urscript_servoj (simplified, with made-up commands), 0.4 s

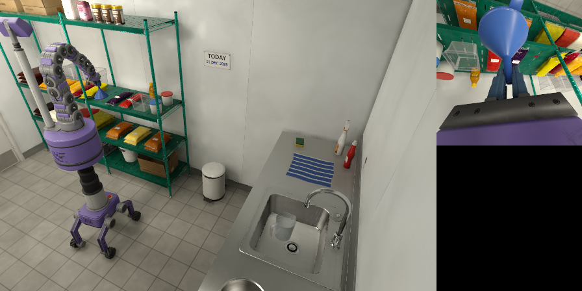R joints -6 -1 1 33 11 6 -21, 474 72 584, 52 16 -84, -29 96 0, 16. Torso joints 279. Base. Camera -1245 -1497 1425, 78 24 -57, 29 -96 0
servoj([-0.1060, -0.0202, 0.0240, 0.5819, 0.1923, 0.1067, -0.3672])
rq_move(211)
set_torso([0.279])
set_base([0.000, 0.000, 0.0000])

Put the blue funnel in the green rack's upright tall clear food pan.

servoj([-0.1023, -0.0205, 0.0257, 0.5821, 0.1904, 0.1067, -0.3696])
rq_move(228)
set_base([0.033, 0.127, 0.0280])
